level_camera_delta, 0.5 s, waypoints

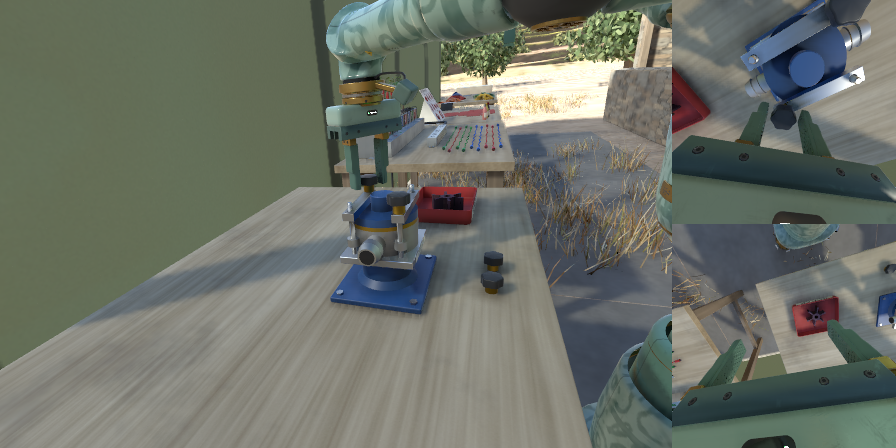R 391 -60 867, 0 100 0, -41 0 -91, 110. L 39 147 573, 0 100 0, -89 0 -46, 41. Base. Camera 309, -4 36 93, 99 11 0

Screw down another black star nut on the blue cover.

R500500500 L500500501500566500460 B500500500
